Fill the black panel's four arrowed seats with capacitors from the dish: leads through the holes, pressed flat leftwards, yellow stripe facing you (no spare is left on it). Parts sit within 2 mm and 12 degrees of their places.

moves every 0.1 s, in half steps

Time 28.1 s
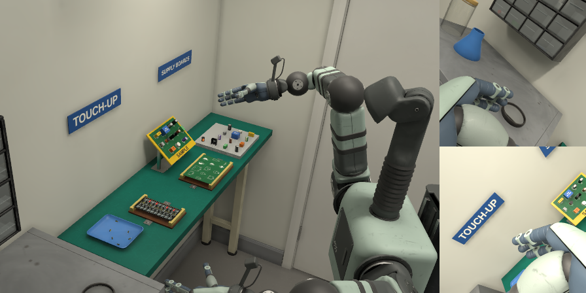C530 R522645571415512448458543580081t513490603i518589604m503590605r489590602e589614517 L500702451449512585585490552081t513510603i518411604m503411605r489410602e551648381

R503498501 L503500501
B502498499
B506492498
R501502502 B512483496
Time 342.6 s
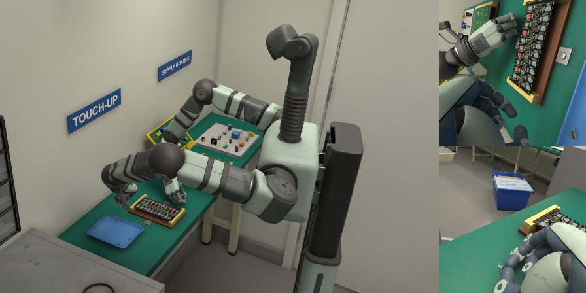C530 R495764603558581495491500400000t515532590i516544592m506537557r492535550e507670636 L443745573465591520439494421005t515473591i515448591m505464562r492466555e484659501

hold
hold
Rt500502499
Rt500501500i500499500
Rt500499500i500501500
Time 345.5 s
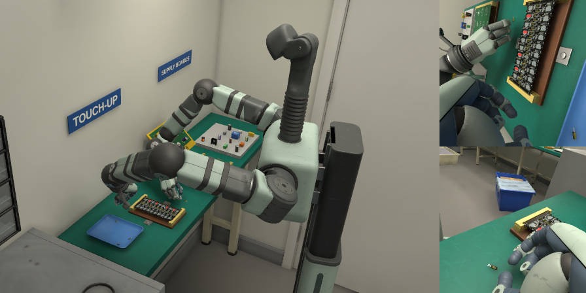C530 R491761605558581496494500400004t515527590i515551592m505537562r492534555e508670637 L443745573465591520439494421005t515473591i515448591m505464562r492466555e484659501

R517506489501492502500
R518508491501492502500
R518508491500492500500
R513510494
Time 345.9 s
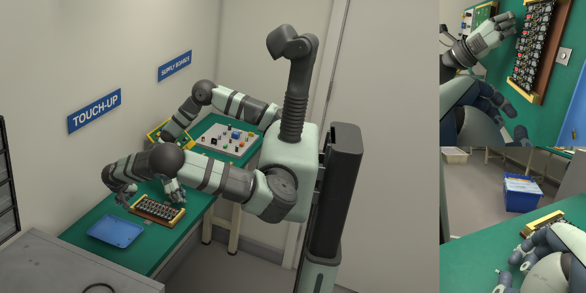C530 R494763603558581500500500400004t515527590i515551592m505537562r492534555e506670634 L443745573465591520439494421005t515473591i515448591m505464562r492466555e484659501

R505510497500498500500
R502508499
R502506499
hold
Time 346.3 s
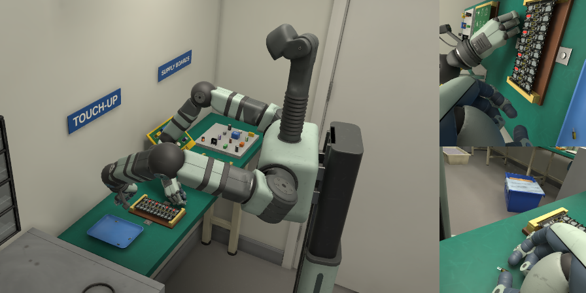C530 R495765603558581500501500400004t515527590i515551592m505537562r492534555e506671633 L443745573465591520439494421005t515473591i515448591m505464562r492466555e484659501

hold
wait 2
R503496501
hold
R503500501
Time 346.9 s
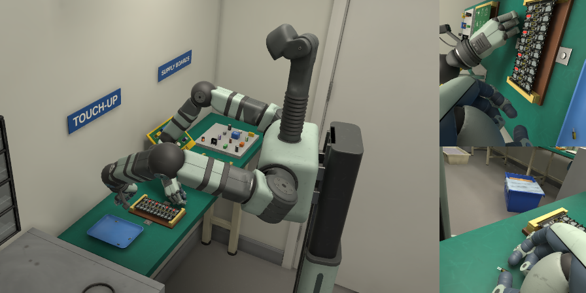C530 R495764603558581500501500400004t515527590i515551592m505537562r492534555e506671633 L443745573465591520439494421005t515473591i515448591m505464562r492466555e484659501

hold
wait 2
Rt500503500i500496500
Rt500505500i500495500
Ri501495500
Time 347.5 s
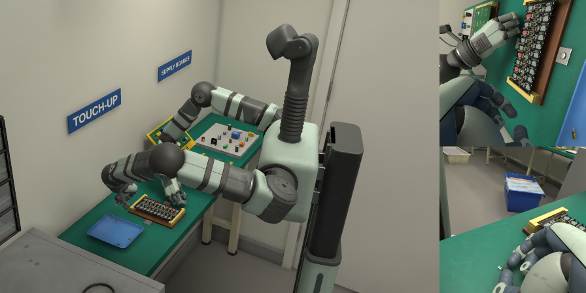C530 R495765603558581500501500400000t515530590i515548592m505537562r492534555e506671633 L443745573465591520439494421005t515473591i515448591m505464562r492466555e484659501

Rt500503500i501495499
Rt500503500i501495499
Rt500503500
Rt500499500i499500500
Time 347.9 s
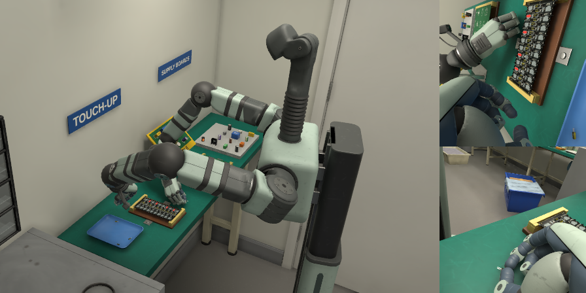C530 R495765603558581500501500400000t515532591i516544592m505537562r492534555e506671633 L443745573465591520439494421005t515473591i515448591m505464562r492466555e484659501

Rt500502498i500498498m500500499r500500499
Rm501500497r500500498
Ri500497499
Rm500500497r500500498
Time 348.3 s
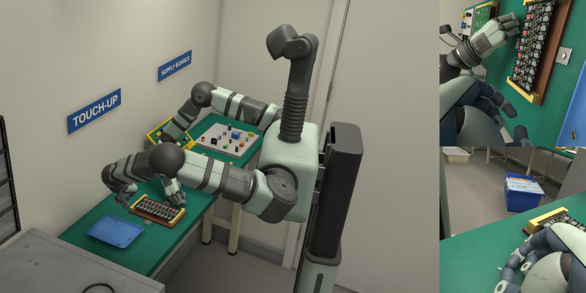C530 R495765603558581500501500400000t514532590i516544591m506537560r492534554e506671633 L443745573465591520439494421005t515473591i515448591m505464562r492466555e484659501

R502496499m500500497r500500498
R502494499r500500498
R502488499
R504482499
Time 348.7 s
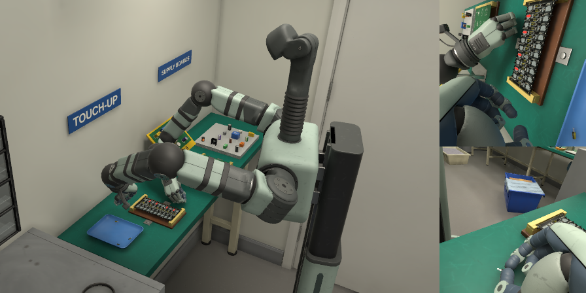C530 R494763603558581500501500400000t514531591i516544592m506537557r492534551e506670633 L443745573465591520439494421005t515473591i515448591m505464562r492466555e484659501

R504484499m500500499r500501499
R502490499
hold
hold
hold
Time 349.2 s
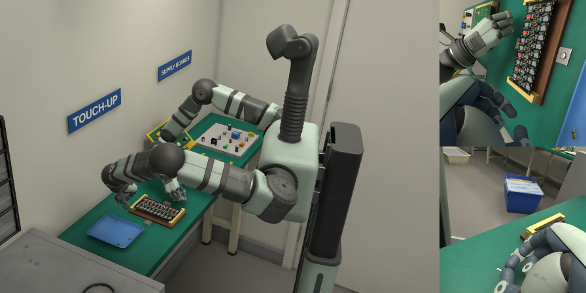C530 R495761603558581500501500400000t514531591i516544592m506537556r492535551e506668634 L443745573465591520439494421005t515473591i515448591m505464562r492466555e484659501

R503506501
R503512501
R502512499
R502510499
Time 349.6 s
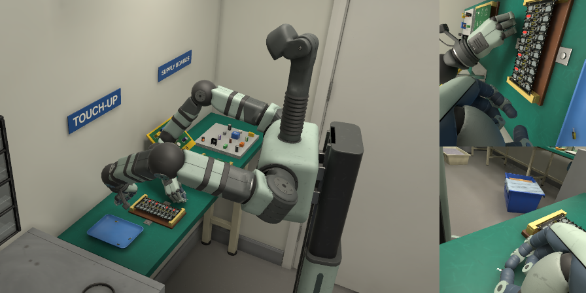C530 R495763603558581500501500400000t514531591i516544592m506537556r492535551e506670633 L443745573465591520439494421005t515473591i515448591m505464562r492466555e484659501

R503506498
R503502498
R502500499
hold
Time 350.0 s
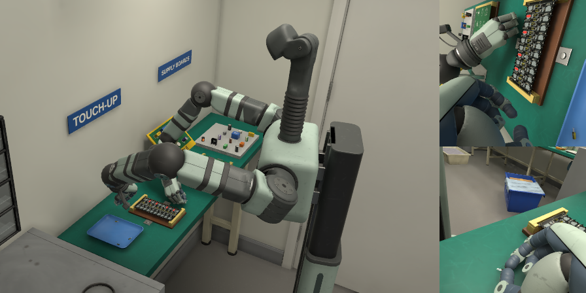C530 R495765603558581500501500400000t514531591i516544592m506537556r492535551e506671633 L443745573465591520439494421005t515473591i515448591m505464562r492466555e484659501

hold
hold
Rt500501500i500499500
Rt500499500i500501500
hold
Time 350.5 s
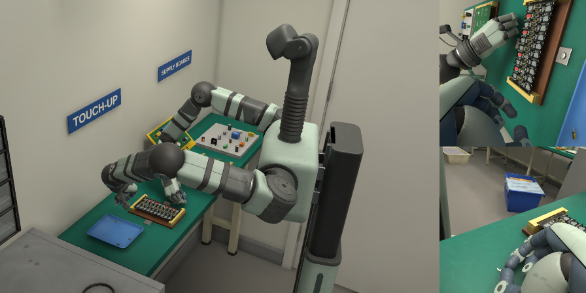C530 R495765603558581500501500400000t514531591i516544592m506537556r492535551e506671633 L443745573465591520439494421005t515473591i515448591m505464562r492466555e484659501

Rt500498500i500502500
Rt500496500i499506500m500500502r500499502
Rt500496500i499507500m500499503r500499503
Rm500500505r500499504
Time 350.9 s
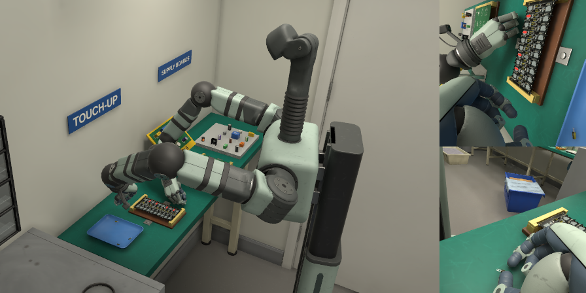C530 R495765603558581500501500400003t514527591i515550592m506536559r492534553e506671633 L443745573465591520439494421005t515473591i515448591m505464562r492466555e484659501

Rt500499500r500500503
hold
hold
Rm500500501
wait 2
R503492501
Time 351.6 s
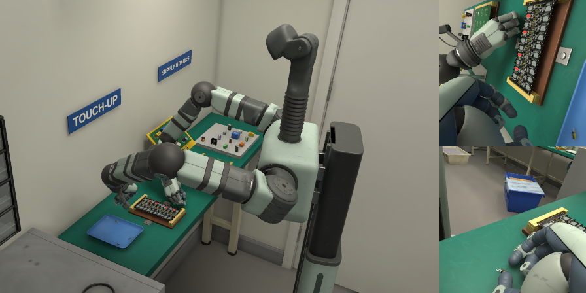C530 R495764603558581500501500400005t514527591i515552592m506536562r492534555e506671633 L443745573465591520439494421005t515473591i515448591m505464562r492466555e484659501

R500484500
R481478508
R465474516
R474484512
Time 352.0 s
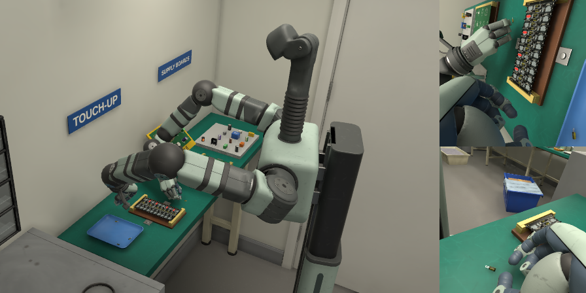C530 R489760605558581500501500400005t514527591i515552592m506536562r492534555e507671635 L443745573465591520439494421005t515473591i515448591m505464562r492466555e484659501

R493494504
hold
hold
R509502496500496500500
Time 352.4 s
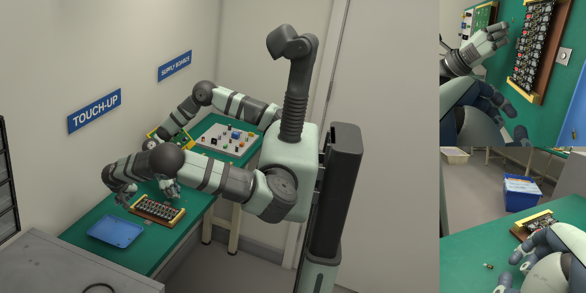C530 R489760605558581500501500400005t514527591i515552592m506536562r492534555e507671636 L443745573465591520439494421005t515473591i515448591m505464562r492466555e484659501

R514506493500492500500
R518508491500490500500
R519508492500488500500
R519508492500488500500
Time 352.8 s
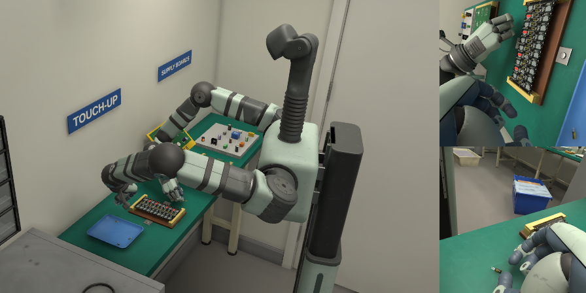C530 R493762604558581505509500400005t514527591i515552592m506536562r492534555e506671633 L443745573465591520439494421005t515473591i515448591m505464562r492466555e484659501

R519508492500490500500
R513510494
R505510497
R502508499
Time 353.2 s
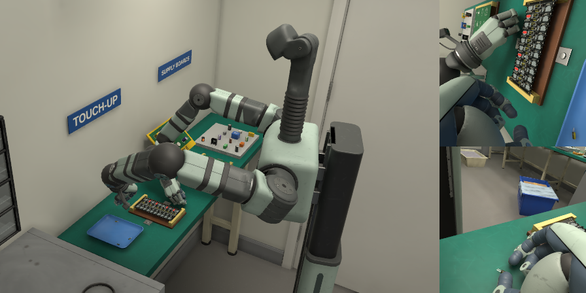C530 R494764603558581507512500401005t514527591i515552592m506536562r492534555e505672630 L443745573465591520439494421005t515473591i515448591m505464562r492466555e484659501

R502506499
hold
hold
R503498501
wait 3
Rt500503500i500496500
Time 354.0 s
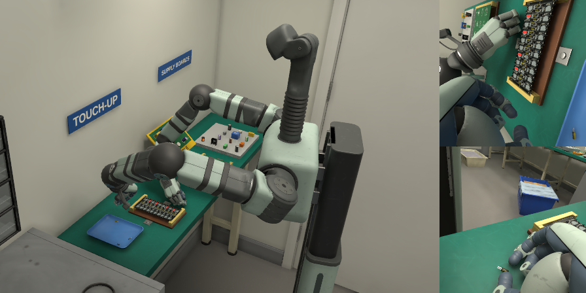C530 R494765603558581507512500401005t514527591i515552592m506536562r492534555e504673630 L443745573465591520439494421005t515473591i515448591m505464562r492466555e484659501

Rt500505500i500495500
Ri501495500
Rt500504500i501495500
Ri501495499
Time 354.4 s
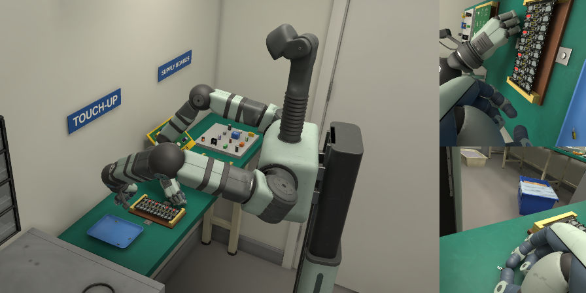C530 R494765603558581507512500401000t514531591i516546592m506536562r492534555e504673630 L443745573465591520439494421005t515473591i515448591m505464562r492466555e484659501

Rt500503500i500496499
Rt500499500i500499500
Rt501502498i501497498m500500499r500500499
Rm500500497r500500498
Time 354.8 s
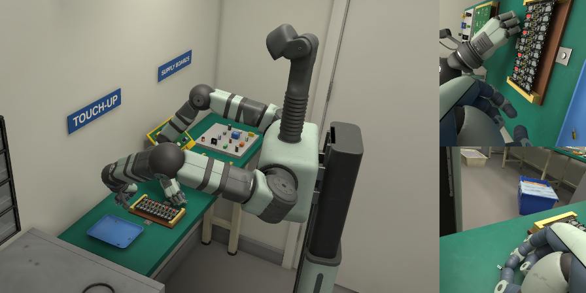C530 R494765603558581507512500401000t514532591i516544592m506536562r492534555e504673630 L443745573465591520439494421005t515473591i515448591m505464562r492466555e484659501

Rt500503498i500497498
Rm500500497r500500498
R502496499m500500497r500500498
R502494499r500500498
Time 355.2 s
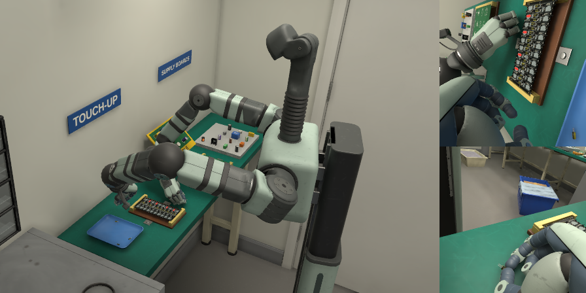C530 R494764603558581507512500401000t514532590i516544592m506537558r492534552e504672630 L443745573465591520439494421005t515473591i515448591m505464562r492466555e484659501

R502488499
R503482501
R503482501r500501499
hold
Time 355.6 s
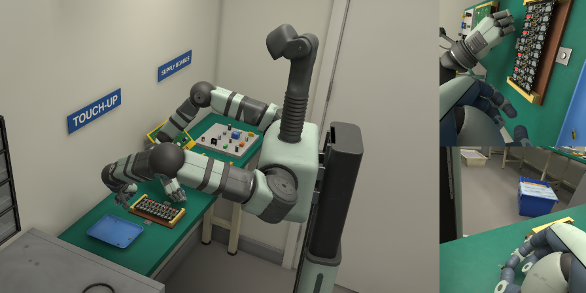C530 R494762603558581507512500401000t514532590i516544592m506537557r492534551e505670630 L443745573465591520439494421005t515473591i515448591m505464562r492466555e484659501

hold
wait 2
R503506498
R503512498
R502512499
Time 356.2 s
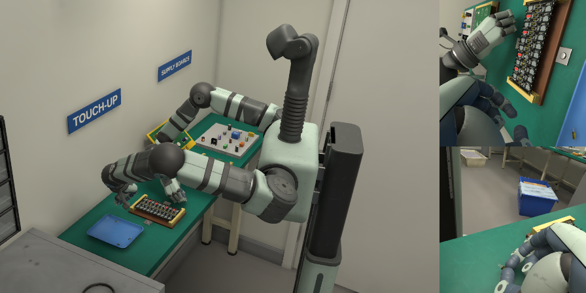C530 R495763603558581507512500401000t514532590i516544592m506537557r492535550e505671630 L443745573465591520439494421005t515473591i515448591m505464562r492466555e484659501

R502508499
R502506499
hold
hold
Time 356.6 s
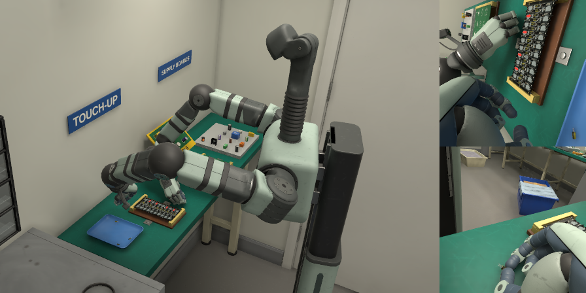C530 R494765603558581507512500401000t514532590i516544592m506537557r492535550e504673630 L443745573465591520439494421005t515473591i515448591m505464562r492466555e484659501

hold
Rt500502499i500498499
Rt499500500i500499500
Rt500499500i500501500
hold
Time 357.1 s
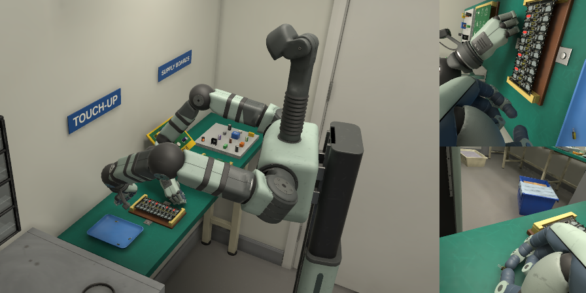C530 R494765603558581507512500401000t514532591i516544592m506536557r492535550e504672630 L443745573465591520439494421005t515473591i515448591m505464562r492466555e484659501

Rt501498500i500502500
Rt500496500i499506500m500500502r500499502
Rt500496500i499507500m500500504r500499503
Rt500498500i499505500r500499504
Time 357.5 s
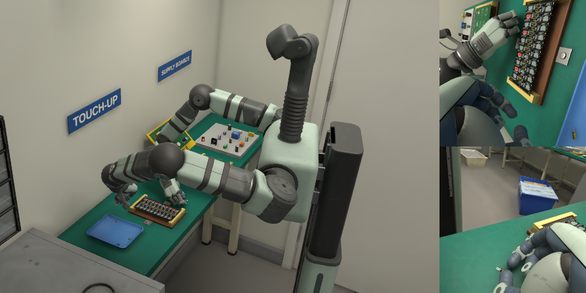C530 R494765603558581507512500401002t514528591i515549592m506536559r492534552e504672630 L443745573465591520439494421005t515473591i515448591m505464562r492466555e484659501

Rt500499500
Rm499500502r500500502
hold
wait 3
R503492501
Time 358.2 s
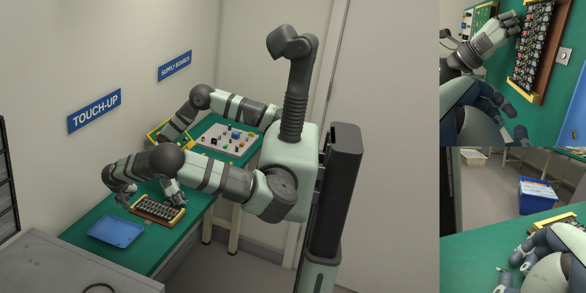C530 R494765603558581507512500401004t514527591i515552592m505536562r492534555e504672630 L443745573465591520439494421005t515473591i515448591m505464562r492466555e484659501

R498486501
R480478506
R464474512
R475482509
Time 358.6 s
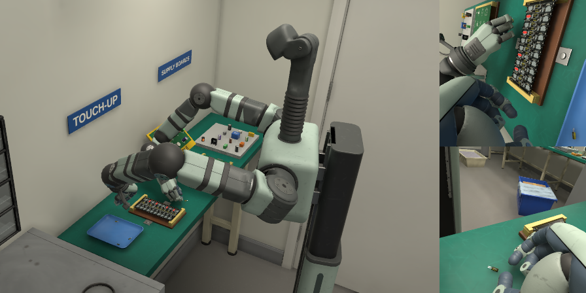C530 R490760604558581507512500401004t514527591i515552592m505536562r492534555e505672632 L443745572465591520439494421005t515473591i515448591m505464562r492466555e484659501

R492494503
R502498499
hold
R504500499
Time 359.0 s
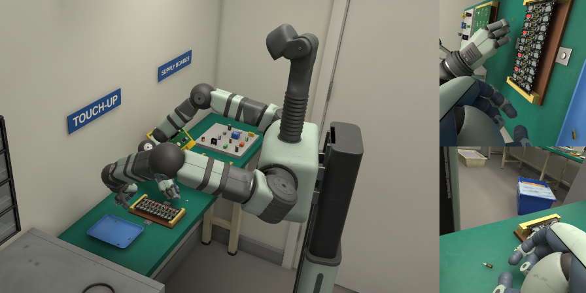C530 R489760605558581507512500401004t514527591i515552592m505536562r492534555e505673633 L443745573465591520439494421005t515473591i515448591m505464562r492466555e484659501

R511504498500496500500
R516506494500492500500
R519506492501492502500
R521508491501492502500
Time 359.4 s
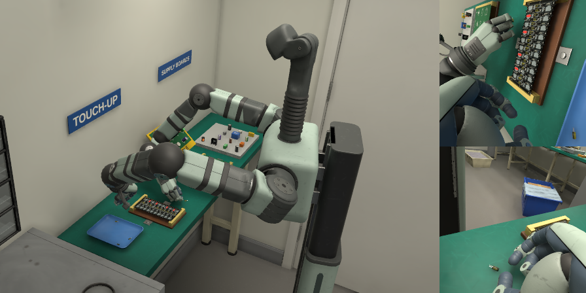C530 R492761604557581510517500401004t514527591i515552592m505536562r492534555e505672630 L443745573465591520439494421005t515473591i515448591m505464562r492466555e484659501

R522508493500494500500
R518508495500494500500
R512508497500496500500
R505510497
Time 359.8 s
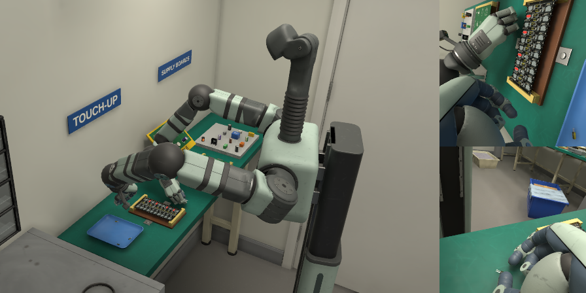C530 R495763603557581512520500402004t514527591i515552592m505536562r492534555e504672628 L443745573465591520439494421005t515473591i515448591m505464562r492466555e484659501

R502510499
R503506501
hold
hold
hold
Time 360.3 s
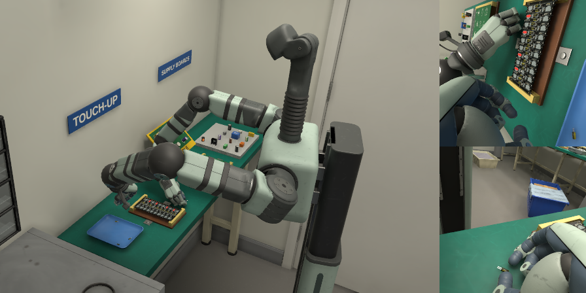C530 R495765603557581512520500402004t514527591i515552592m505536562r492534555e504673628 L443745573465591520439494421005t515473591i515448591m505464562r492466555e484659501

Rt500504500i500496500
Rt500505500i500495500
Ri501495500
Rt500503500i501495500
Rt500503500i501495499
